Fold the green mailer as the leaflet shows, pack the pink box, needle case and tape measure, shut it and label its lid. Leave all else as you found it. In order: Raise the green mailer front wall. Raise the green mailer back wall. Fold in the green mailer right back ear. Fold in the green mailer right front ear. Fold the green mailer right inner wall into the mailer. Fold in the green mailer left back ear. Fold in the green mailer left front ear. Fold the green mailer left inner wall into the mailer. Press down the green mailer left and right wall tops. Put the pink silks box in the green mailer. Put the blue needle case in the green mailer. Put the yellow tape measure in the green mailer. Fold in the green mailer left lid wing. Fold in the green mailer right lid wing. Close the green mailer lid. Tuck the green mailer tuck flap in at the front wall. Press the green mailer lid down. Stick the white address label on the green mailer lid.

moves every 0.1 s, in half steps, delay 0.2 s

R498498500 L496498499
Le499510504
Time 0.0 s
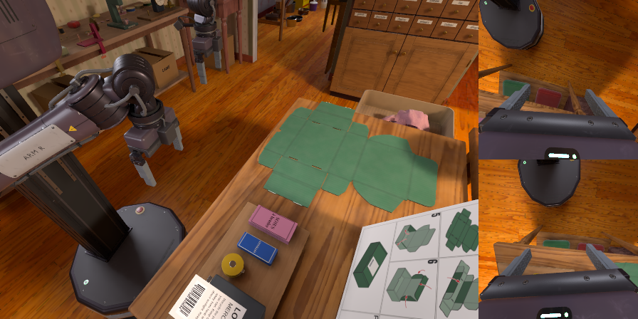C545 R453601348500600500534500594110e374579315 L472595447500600500534500594110e424478482

L498498500e494526513
R496500497 Le488534518
Le489534516
Le492532513
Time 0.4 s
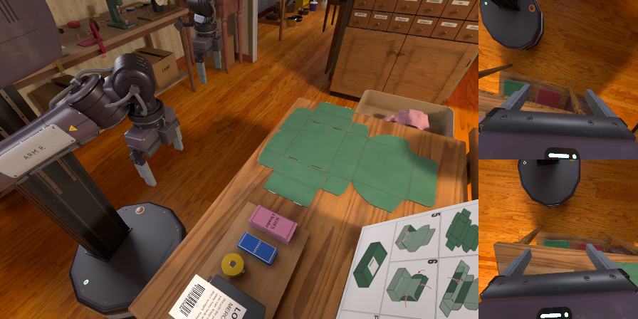C545 R453601348500600500534500594110e374579315 L472595448500600500534500594110e423482484

R498498498500498500460 L497498495502502498460e494530511
R499498492494492499460 L500500488505508495460e503528507
R499500482488484498460 L502502478507516493460
R501502474484476497460 L504502468510524490460
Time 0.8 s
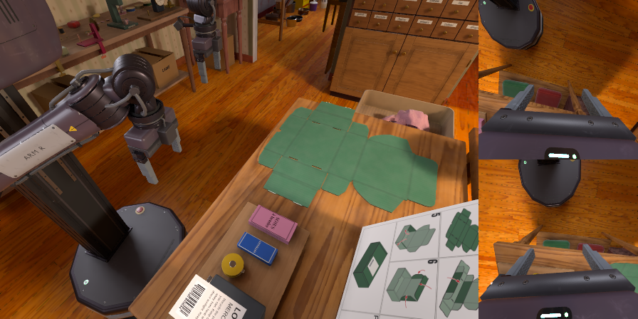C545 R453601347500600498531502595082e375579314 L472595446502600501536498593082e421488486

R504502470482470497460 L507502461513530486460
R504502470482470499460 L508504459515532484460
R502500478486478499460 L507504463513528486461
R499498492494490499460 L504500480508516491500
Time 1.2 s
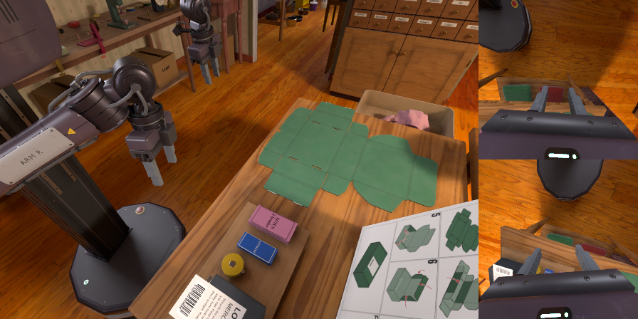C545 R454602340504599484509516598046e377578308 L474596437514599510557484581017e425499486

R496498499498498500461 L499498496
hold
R498500498
hold
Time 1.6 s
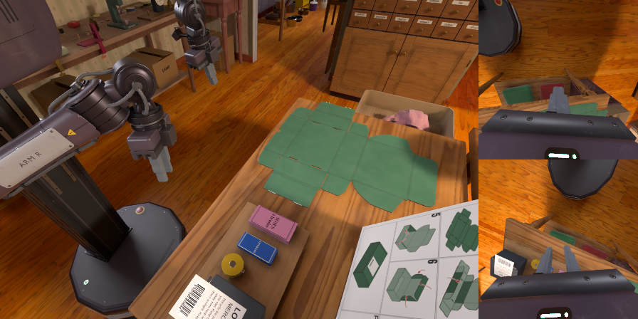C545 R454602340504598482506518598009e377578307 L475596436517598512560481578000e426504486

L498498498
hold
hold
hold
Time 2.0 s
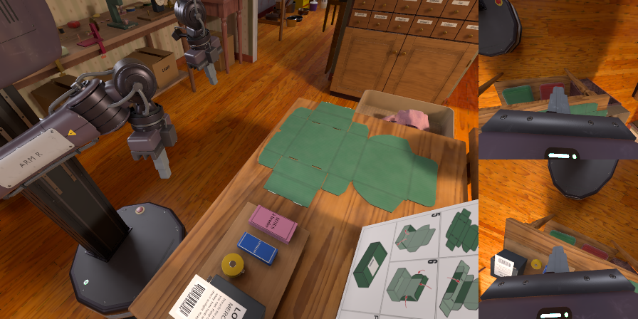C545 R454602340504598482507518598000e377578307 L475596436517598512560481578000e426504486

hold
L496498499
L494498499
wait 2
R498498500500500498500 L496498497
R507494495499494496500e499502508 L498500487498508500500
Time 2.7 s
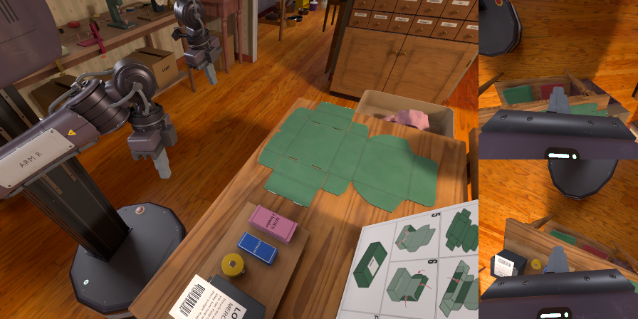C545 R454602340504598482507517598000e377578307 L475596436517598512560481578000e426504486

R516490489496486491500e501500508 L500500476496516499500
R525486486492478486500e506498499 L501502464494524499500
R532484483489472484500e510498492 L501504453492530499500
R536482482487470483500e513496486 L501504449492532501500
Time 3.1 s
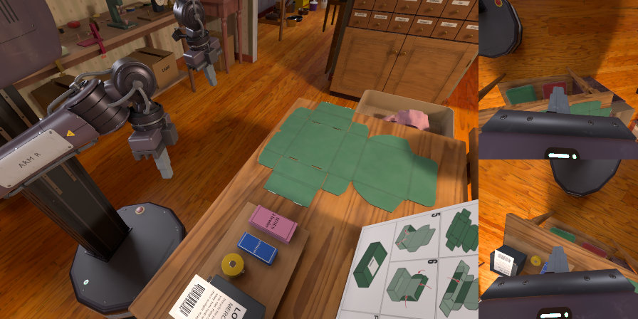C545 R458600338513597480498521598000e377578308 L475597431518598507568483571000e427506486

R536482482489470484500e515494476 L502504447492534501500
R534482482489470484500e514492468 L501504449490534498500
R531482485487468483500e514492466 L501504449490532498500
R529482487486468485500e515490462 L499502451492532499500
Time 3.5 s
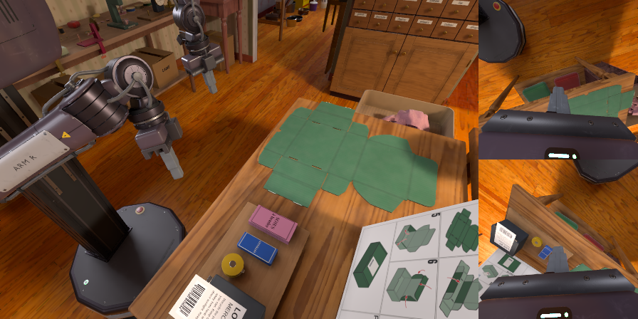C545 R466597335530592476479531593000e380577302 L476598420518598495584487552000e428513485

R527482487486470487500e516488460 L499502451492534499500
R527482489486468487500e513486462 L499502451493534497500
R524484490486468489500e513486464 L499500451493532497500
R522484490485470491500 L499498451495532495500
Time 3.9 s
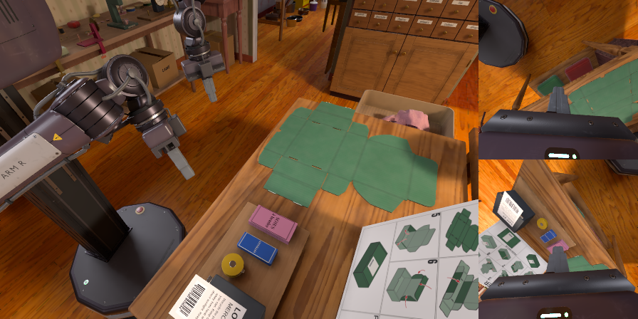C545 R473593332545586475461544581000e382575294 L476599409517597485595488530000e429520483

R520484491485468491500 L499498451495534495500
R518482491485468491500 L499498453493534495500
R518482491485468491500 L499496453493532493500
R516484493485468491500 L499494453495532493500
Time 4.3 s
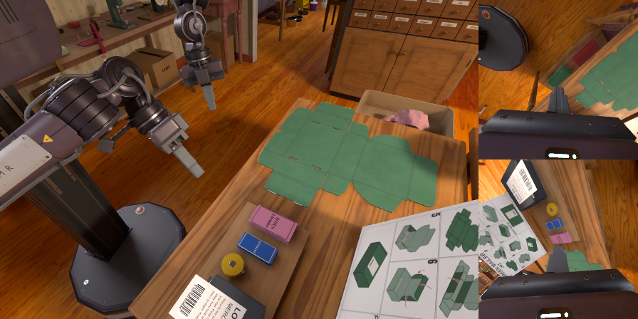C545 R478589330557579478446556563000e385571286 L477599398515596476599486505000e432528480

R514486492485468493500 L499494453495532493500
R512486492485468495500 L498494455496532491500
R510488492483468495500 L498494455496532491500
R508488491483468495500 L498492455496532491500
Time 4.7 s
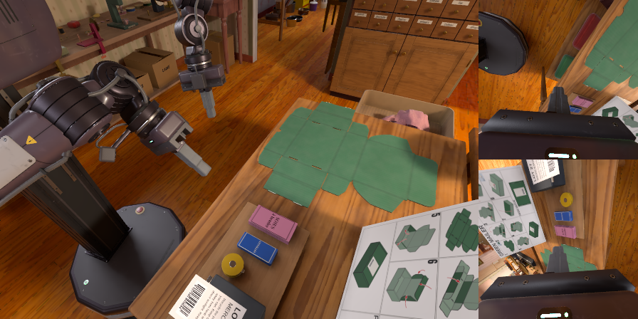C545 R482587329565574484437564544000e387566277 L477598389514594469597480484000e435534475

R506490489484470497500 L496492455496532489500e518512481
R500492488484468499500 L496490457496532489500e521500484
R498492487482468499500 L496490458496532489500
R496494487482468499500 L497490459496532489500
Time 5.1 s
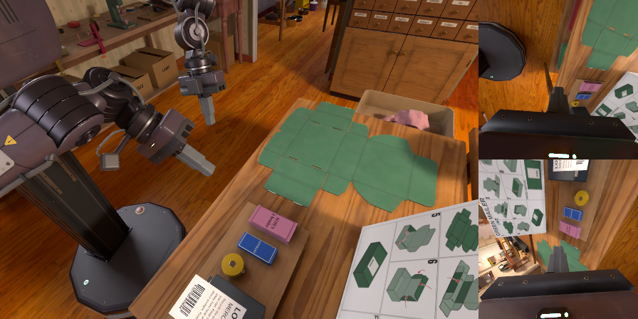C545 R484585327570571491432570519000e388559268 L477597379513592463588472461000e439537471

R494496487482470501500 L497490459496532489500
R491498484481470503500 L495490460496532487500
R489498484481468503500 L495490462498532487500
R485498481483470505500 L494490464498530487500
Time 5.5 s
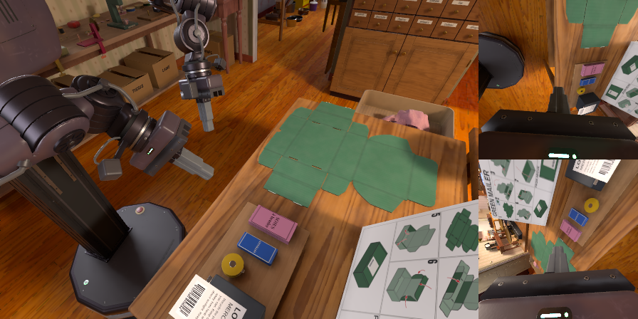C545 R483584324571570498430571491000e388552260 L477595370510590458573464441000e442540467

R480502476482470507500 L495490462496530487500
R476500475482470507500 L494490464499532486500
R473500473482470509500 L496490467499532486500e522498478
R469502468482470511500 L494490466499530486500e524488482
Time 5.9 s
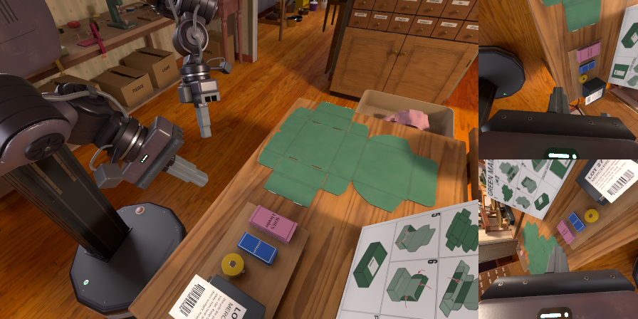C545 R479584319568573505433564462000e385547254 L476593361508588454549456425000e445542461

R466502465482470511500 L494488468499530486500e520494479
R460502464483470513500e485464473 L494488468499530486500e517502477
R456502461483472515500e487462471 L493490470499530486500
R455504457483472515500 L495490471499530484500
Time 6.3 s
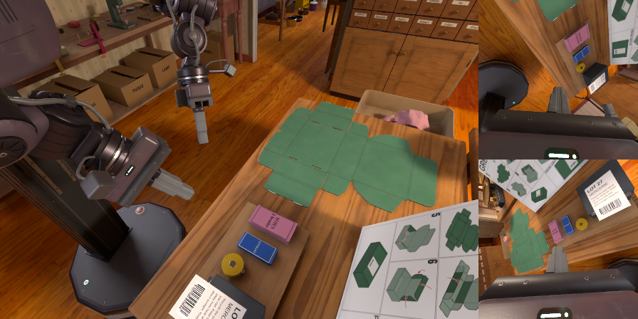C545 R472585311559580510440552439000e381540249 L475591354506587451525451416000e449541457

R453504455483472517500 L495490471499530484500
R452502454485472517500e483466481 L493488470499530486500
R450502454485474517500e484454479 L493488470499530486500
R450502452483474517500e486448479 L495488471499530484500
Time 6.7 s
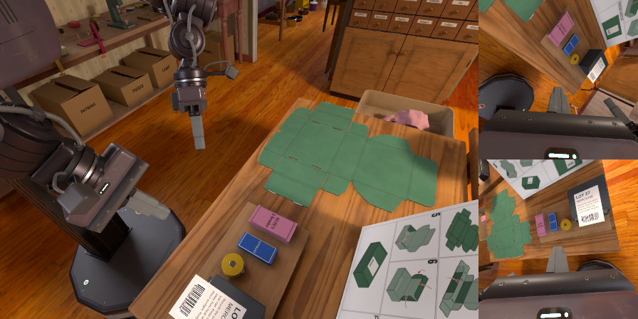C545 R462586301546588510450535421000e377533243 L474589347505586449499449414000e453542452

R452502454483474517500e487448481 L495490473499528486500
R458502464487478514500e490458488 L494492479498522489500
R470500474492484511500e495470493 L497494485499516492500
R484500487495492505500 L497496493499510494500
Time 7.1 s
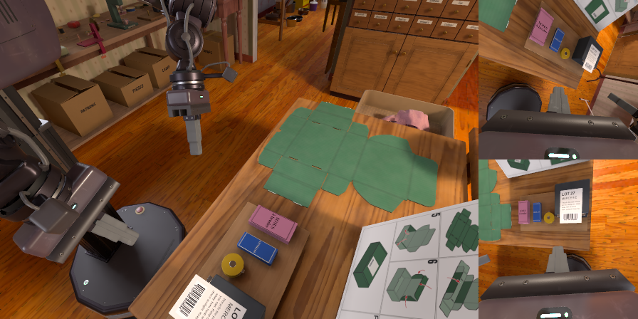C545 R453586292535593507462521410000e372521239 L474587341503585448477450417000e455542448

R494500497498498502500
R498500502
hold
hold
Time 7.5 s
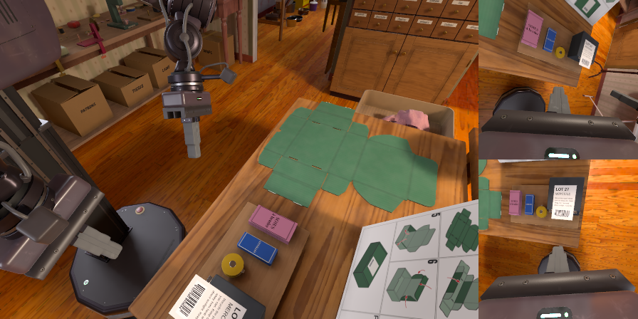C545 R450587289531595506466517407000e372520239 L473587339503585447470450418000e456542447

hold
R498498502
L499498504
hold
R498498502
hold
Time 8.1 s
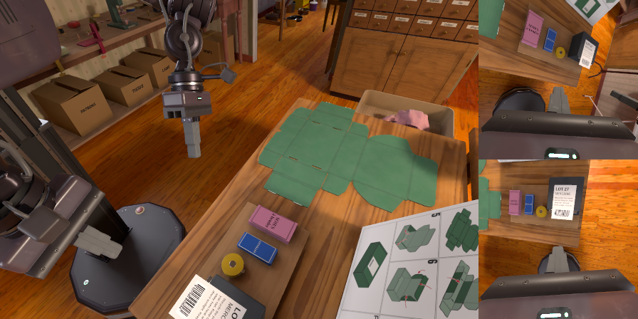C545 R450586289531595506466517407000e372520239 L474586340503585447471450418000e456541447

R498498502
B500502500
B502507499
B503514497
B505522495
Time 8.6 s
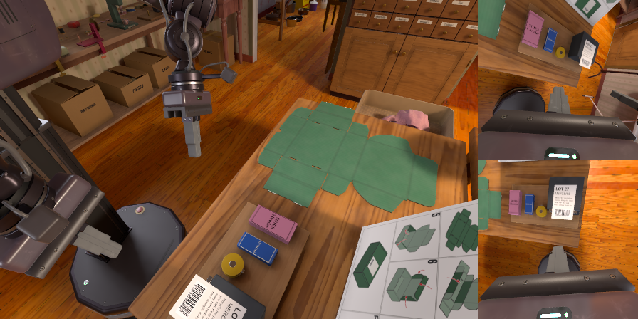C545 R450586290531595506466517408000e373520240 L474586340503585447470450418000e456542448

L503500507 B507530494
B509537493
B510543491
B511548490
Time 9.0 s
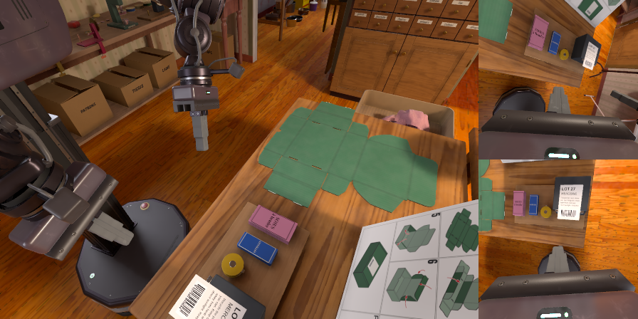C545 R456586299531595506464517408000e378520250 L481586349502585447469450419000e465541457

B512552489
B513557489
B514561488
B515563487
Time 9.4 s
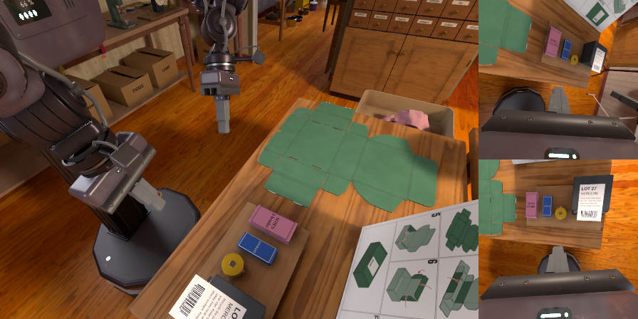C545 R466586316531595505461517409000e386520270 L493586365500585447466450420000e481542474

B515565487
B515566487
B516566486
B516565486
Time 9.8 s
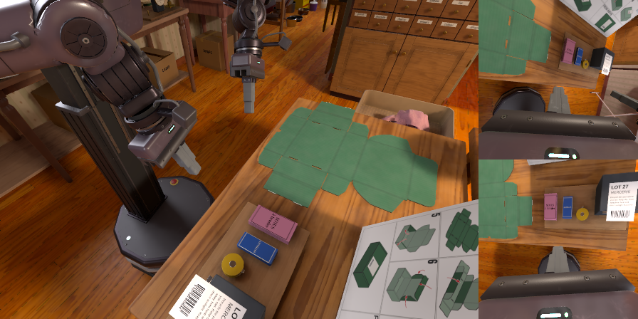C545 R479586335532595503458517411000e399520294 L507587383498585447464450421000e502542494

B515564487
B514562488
B514559488
B513555488
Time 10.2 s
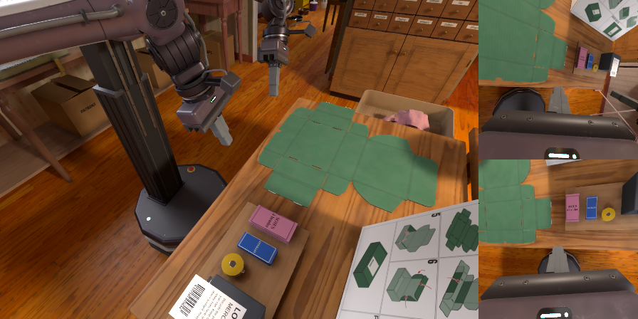C545 R496586357532595502454517413000e412520317 L526587404496585447460450423000e523542512

B511549490
B510544491
B509538492
B507532493
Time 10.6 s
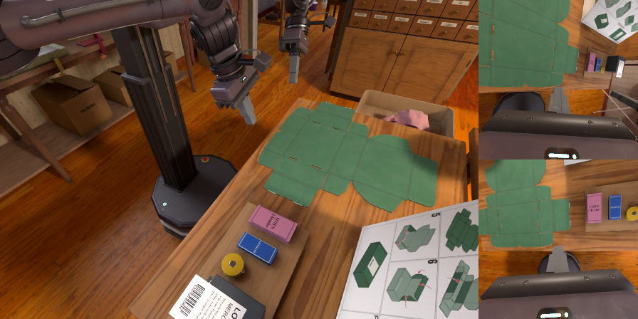C545 R508586373532595501451517414000e423520335 L540587418494585447457450425000e540542527

B506525495
B504518497
B502510498
hold
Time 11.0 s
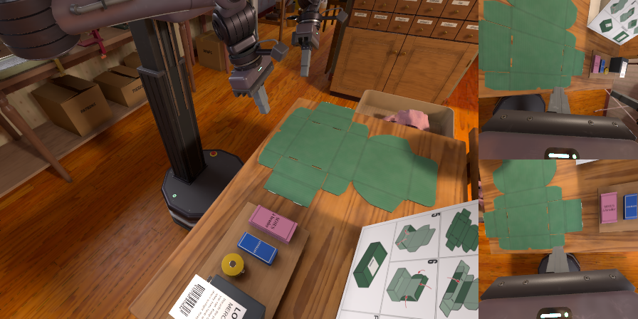C545 R515586380532595500450517415000e429520344 L547587425493585447456450425000e549542534

hold
hold
hold
hold
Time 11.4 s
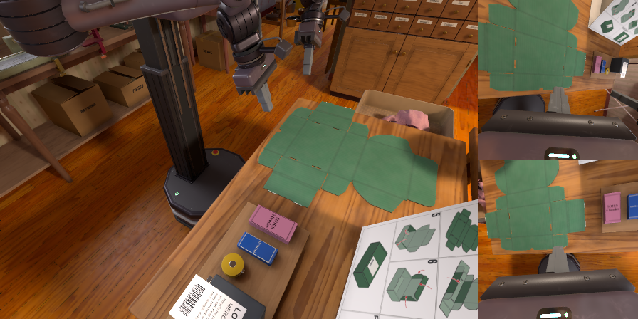C545 R515586380532595500450517415000e429520345 L547586425493585447456450425000e550542534

hold
hold
hold
hold
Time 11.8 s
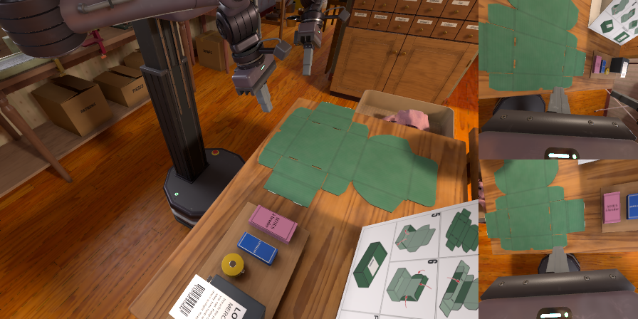C545 R515586381532595500450517415000e429520345 L548587425493585447456450425000e550542534

R498500502 L498500502
R500510502e504514501 L500510502e501512496
R500528502e504530501 L500528502e501530496
R498542502e502542500 L498542502e500542498
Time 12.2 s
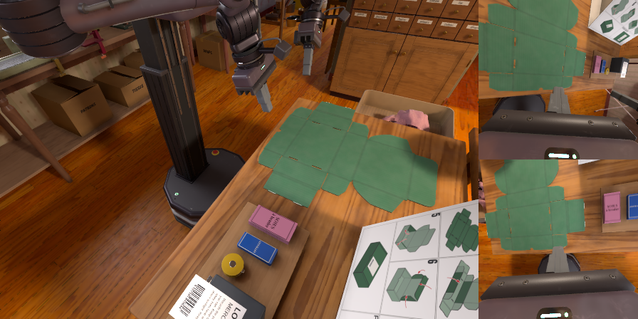C545 R515588381532595500450517415000e429521345 L548588425493585447456450425000e550542534

R498548502e502546500 L498548502e498544500
R500546502e502544500 L500546502e498542500
R500538502e504540501 L500540502e500540498
R498536502e504540501 L498536502e501540496
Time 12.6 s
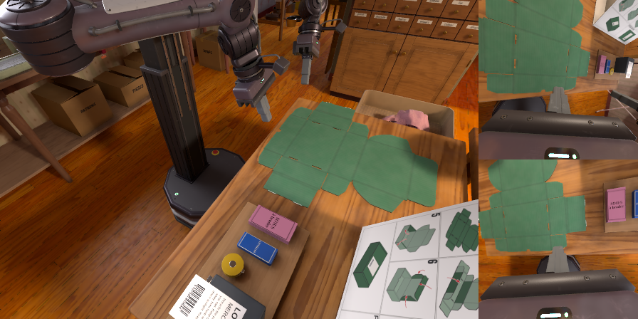C545 R515598380532595500450517415000e429530345 L548598425493585447456450425000e550552534

R498532502e504538501 L498532502e503538496
R500520502e504532499 L498522502e505532495
R500506502
hold
